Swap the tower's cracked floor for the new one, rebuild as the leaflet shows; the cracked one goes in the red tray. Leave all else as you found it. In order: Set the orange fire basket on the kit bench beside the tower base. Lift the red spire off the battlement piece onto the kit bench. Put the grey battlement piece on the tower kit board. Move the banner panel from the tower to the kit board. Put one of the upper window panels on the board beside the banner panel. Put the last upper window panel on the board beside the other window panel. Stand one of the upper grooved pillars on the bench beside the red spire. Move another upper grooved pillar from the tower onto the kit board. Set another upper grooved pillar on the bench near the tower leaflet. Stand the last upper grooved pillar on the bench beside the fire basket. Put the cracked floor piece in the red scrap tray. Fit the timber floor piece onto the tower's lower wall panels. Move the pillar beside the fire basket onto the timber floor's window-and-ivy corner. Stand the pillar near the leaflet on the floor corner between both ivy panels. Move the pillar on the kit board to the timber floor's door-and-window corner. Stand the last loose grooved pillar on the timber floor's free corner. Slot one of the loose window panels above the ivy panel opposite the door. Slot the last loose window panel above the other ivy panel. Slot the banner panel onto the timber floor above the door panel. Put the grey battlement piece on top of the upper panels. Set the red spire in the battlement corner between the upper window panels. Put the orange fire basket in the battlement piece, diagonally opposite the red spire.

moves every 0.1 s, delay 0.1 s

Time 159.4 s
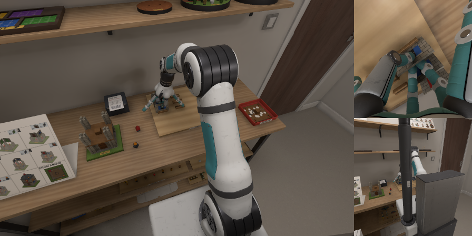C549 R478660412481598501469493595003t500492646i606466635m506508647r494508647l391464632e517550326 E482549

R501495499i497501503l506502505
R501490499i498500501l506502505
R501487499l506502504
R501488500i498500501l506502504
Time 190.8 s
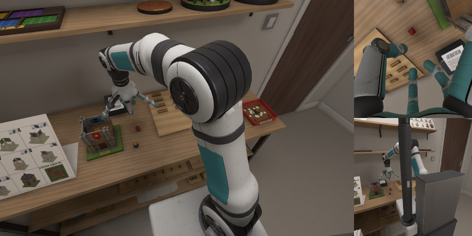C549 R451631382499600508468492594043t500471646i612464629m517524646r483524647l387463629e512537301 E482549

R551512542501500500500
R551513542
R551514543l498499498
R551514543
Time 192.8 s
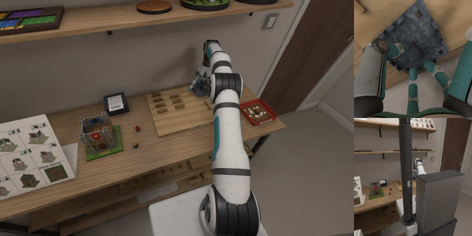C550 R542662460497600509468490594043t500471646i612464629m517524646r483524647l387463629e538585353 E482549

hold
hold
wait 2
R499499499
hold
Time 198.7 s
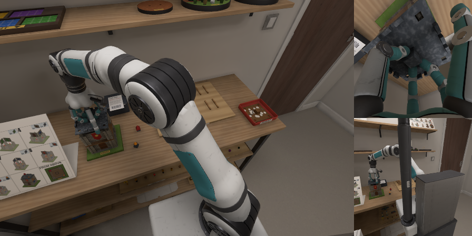C549 R405630362490599496406489467026t500477647i590471645m512516646r488516646l411471645e492547304 E482549

hold
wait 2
R502498500
R503498500
hold
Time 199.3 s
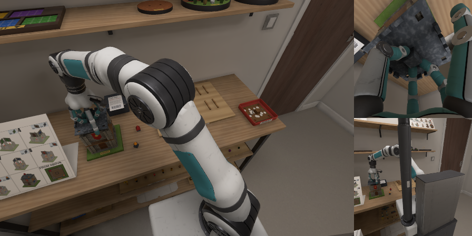C549 R405630362489599496406489467026t500477647i590471645m512516646r488516646l411471645e492547304 E482549

hold
hold
R501499499501499499500t500513493m500492497r500491497
R501501498502498497500
R501503497
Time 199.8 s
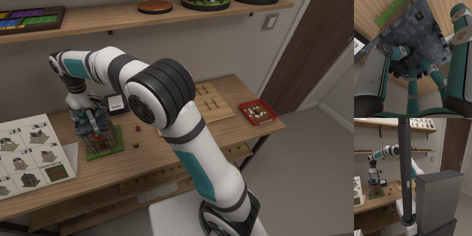C549 R405630362491600497406491466026t500477646i590471645m512516646r487516647l411471645e491547304 E482549

R501504498501499499500
R502504499
R501504499
R501504499
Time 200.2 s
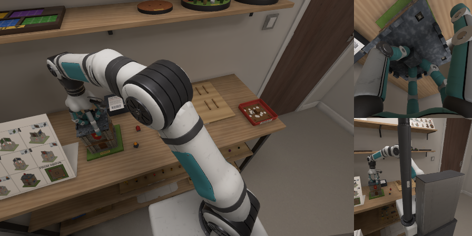C549 R405632362493600498407492465026t500477646i590471645m512516646r487516647l411471645e491548304 E482549

R501505499
R502505499
R502504499
hold
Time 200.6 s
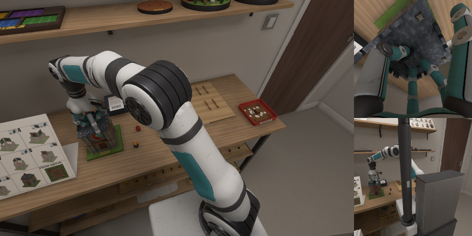C549 R405635362492600498407492465026t500477646i589471645m512516646r487516647l411471645e490548304 E482549

hold
R501500500t500509496m500495498r501494498
Rt500503499m500498500r500498500
Rt500499500m500501500r499500500
Rr499500500
Rt500499500m501501500r499501500
hold
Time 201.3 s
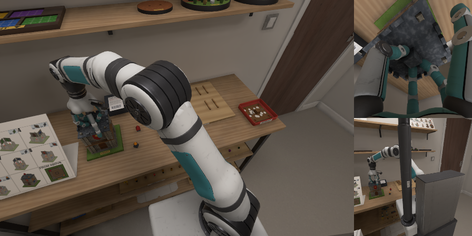C549 R405635362492600498407492465029t500475647i589471645m512518646r487517647l411471645e490548304 E482549

Rt500497500m503503500r497503500
R502498499t500493499i509497495m505505500r495507499l491497495
R501493499t500492499i513496492r496506499l487496492
R501488499t500495500i516495490m503504500l487496492
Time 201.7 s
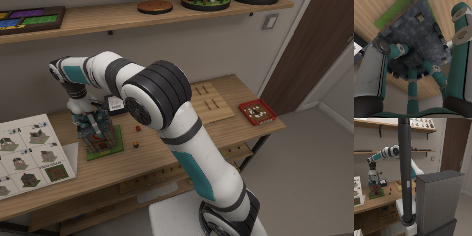C549 R405634362493600498407492465041t500469646i596469642m516522646r483522646l405469642e490548304 E482549

R501487499t500500501i513496491l488496492
R502489500t500503501i510497493l491497494
R503491500i507497494l493498495
R505492501i505498496l493498495
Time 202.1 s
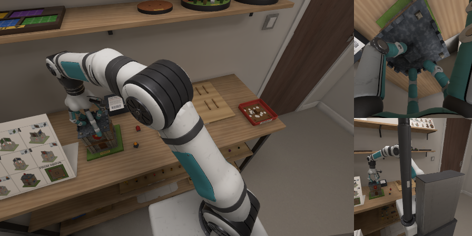C549 R405630362492600498407492465043t500470647i611464631m517524646r482524646l392465634e491547304 E482549

R508493502
R511494504t500502500m500499501
R517495507m501500500
R525496510t500505498m498497499r502498499l501500500
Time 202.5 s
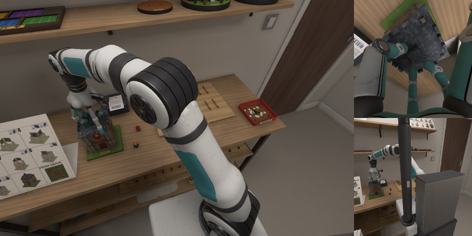C549 R410628364492600498407492465042t500472647i612464630m517524647r482524646l388464630e494545304 E482549

R534497514t500502500m499499500r500500501l499500499
R540500516t500501500m500501500
R540506517t500503499i499500500m499498499r501498499l500500501
R537513516500500500500t500499500i500500499m500499500r501499500l499500500
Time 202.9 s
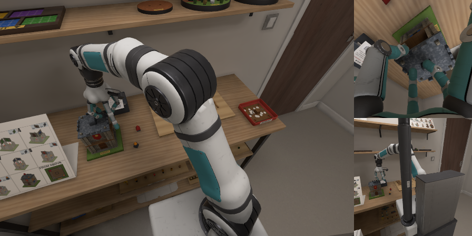C549 R425629371492600498407492465039t500475646i612464630m516523646r483524647l387463629e502542303 E482549

R533523515t500501500i501500499
R530532514500500500500t500503499i499500501m498498499r502497499l501500501
R528543513t500508496i497501503m496495497r505494497l505501504
R526549513500500500500t500498500i501500500m500500501r501499500l500499500
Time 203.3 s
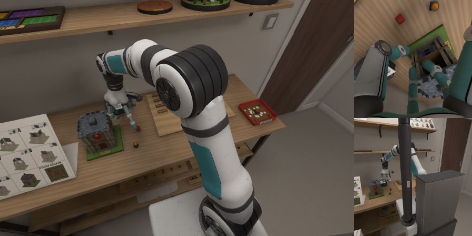C549 R438643377492600497407491465032t500478645i611464630m515520645r485520645l388464630e504542307 E482549

R521548511t500495502l499500499
R516541508500500500500
R511531504l499500499
R507521502l498499498
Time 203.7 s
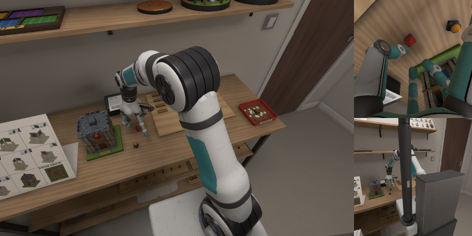C549 R445661381492600497407491465036t500474647i613463629m516521647r485521646l389464631e503546313 E482549

R503510500
Rl498499498
hold
hold
R501508499
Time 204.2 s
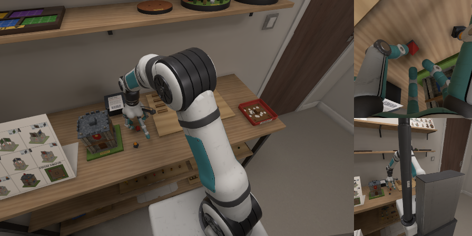C549 R445664381492600497407491465037t500474647i613463629m516521647r485521646l387463629e502547314 E482549

R501516499500499500500
R502520499
R501517499500499501500t500502500m498498500r500499501
R501512499500499501500t500505500m496496500r502497501
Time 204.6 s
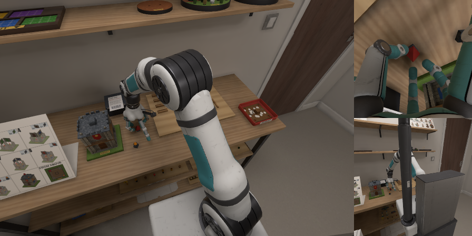C549 R445672381492600496407491464036t500474647i613463629m516521647r485521646l387463629e500549317 E482549

R501507500t500505500m496495500r503496500
Rt500505500m497495500r504495500
Rt500505500m497495500r504495500
Rt500505500m496495500r503495500
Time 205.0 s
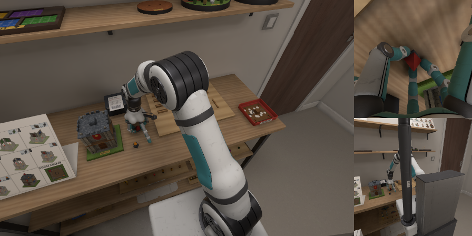C549 R445674381492600497407491463026t500479647i613463629m512517647r488517647l387463629e500550318 E482549

Rt500501499m499498499r501499499
Rt500504497i498500502m497496497r502497497l501500501
Rt500508496i495501504m496494496r504494496l503501503
R501498499t500510495i494502505m495493495r505493496l507503506
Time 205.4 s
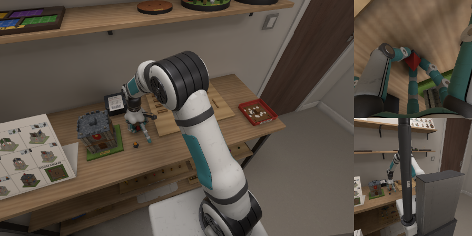C549 R445674381491600497407491463022t500480646i612464630m511515647r489515646l388463630e500550318 E482549

R501491499i494502505l507503507
R500483499500501500500i494502505m496493496l506502505
R497473500500505499500i494502505l506502505
R493464500500510499500i494502505l506502505
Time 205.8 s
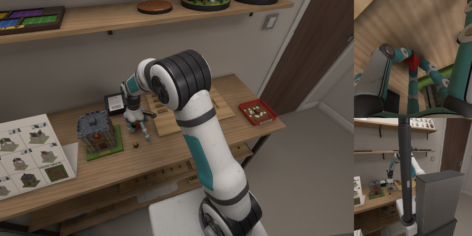C549 R445668381492600497406491466021t500481646i604466636m510515646r489515646l395466636e501548315 E482549

R488454500500517499500i494502504l506502504
R484448500500524499500i494502504r503493497l503501502
R480447499499528499500
R477449497499530499500i495502503l503501502
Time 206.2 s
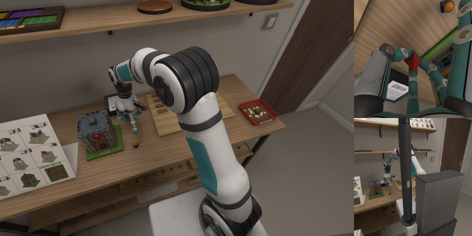C549 R436644381493600499400493504021t500481646i597468641m510515646r489515647l401468640e502544310 E482549

R473454496500532499500
R470460495500532500500
R467470493500532500500i497501501m497493496r504493496
R464478491500531500500
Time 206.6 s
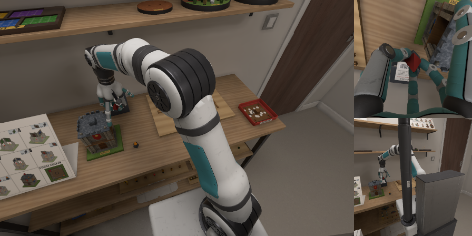C549 R424630379494600502411494544021t500481646i594470643m510515646r489515647l403469642e499545307 E482549

R462487489500530500500i497501501
R463494489501529501500i497501501m497493497
R463499489501528501500
R464502489501527501500
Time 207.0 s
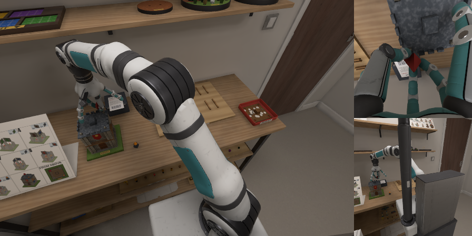C549 R408627375496600506438493578021t500481646i590471644m511514647r489515646l404469642e489550308 E482549

R464506489501525501500
R467508489501522501500
R474508490501514501500
R482508492501507501500
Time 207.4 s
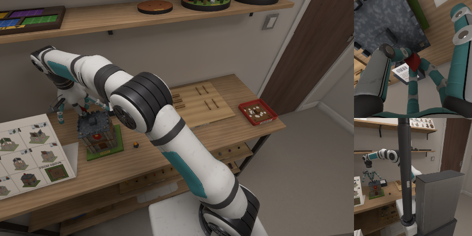C549 R393631370498600508465491593021t500481646i589471645m511514647r489515646l404469642e480558309 E482549

R492504495501503501500
R499501498500501501500
Rr502493496
hold
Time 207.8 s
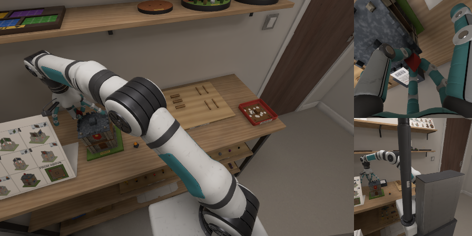C549 R391632370497600509467491594021t500481646i589471645m511514647r489515646l404469642e478560309 E482549

R501499499
R500500499500502500500
R500501499500503500500
R501502499500502500500
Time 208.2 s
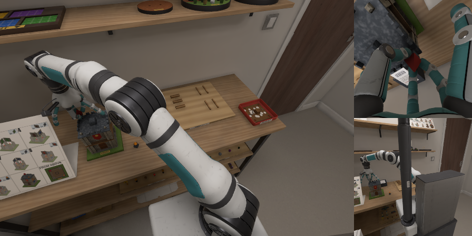C549 R391632370497600508469491595021t500481646i589471645m510514647r489515646l404469642e478560309 E482549

R501503500
R502504500
R502505499
R501504499
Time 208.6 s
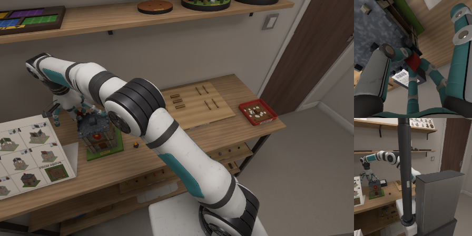C549 R391634370498600508470491595021t500481646i589471645m510514647r489515646l404469642e478561309 E482549

R501502499500500500500
hold
hold
Rt500506497m498495497r501495498
Rt500501500m500499500r500499500
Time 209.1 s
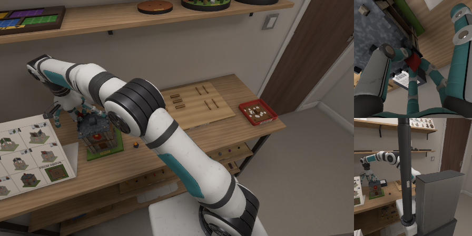C549 R391635370498600508470491595021t500481646i589471645m510514647r489515646l404469642e477561309 E482549

Rt500499500m500501500r500501500
Rm501501500r499501500
hold
Rt500499500m501501500r499501500
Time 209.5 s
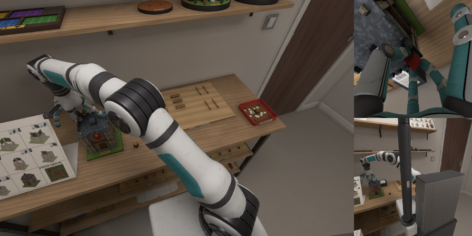C549 R391635370498600508470491595024t500479647i589471645m511516647r489516646l404469642e477561309 E482549

Rt500496500m503503500r497503500
R501497499t500493500i510497495m504506500r495506500l493498495
R501494499t500493500i516495491m504505500l491497493
R502490499t500497500i514495492l491497493
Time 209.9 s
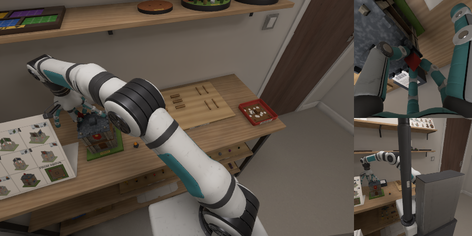C549 R390635370498600508470491595033t500474647i594470643m514519647r486520646l401468641e477561309 E482549

R502489500i512496491r500501501l490497492
R502490500t500501500i509497492l491497493
R504492501i507498494
R507493502i505498496r500499500
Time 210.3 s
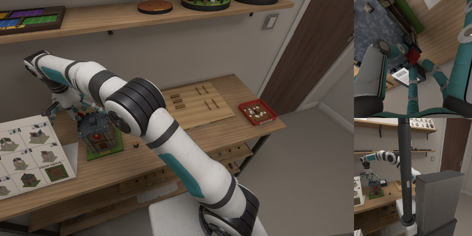C549 R391631370498600508470491595038t500473647i609465632m516522647r484522647l390464631e478560309 E482549

R511493504499500500500
R516493506t500502500m499498500r501498500l499500499
R524493508499499500500t500502499m498498499r502497499
R532492507499498500500t500506498i498501502m496495498r504495498l502500501
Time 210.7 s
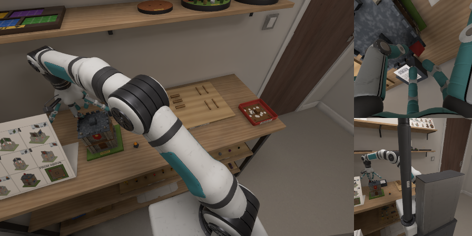C549 R396629372498600507470492595036t500474647i613463629m515521647r485521647l388464630e482556309 E482549

R538492503499497499500t500501500i500500499m499499500r501499500l500499500
R543494498499496499500
R549499492499495499500i502500498r499502501
R554504486499494499500r499501500
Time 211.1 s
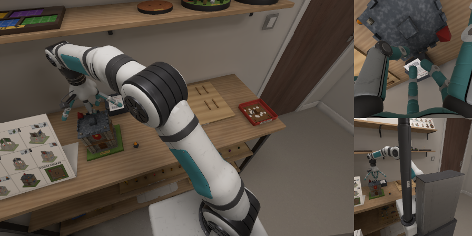C549 R412626373498600506465494593031t500476646i612464630m514519646r486519647l387463629e494546305 E482549

R552510483498493499500i501500500
R547517482498493499500
R541526483498493499500
R535534482498493499500
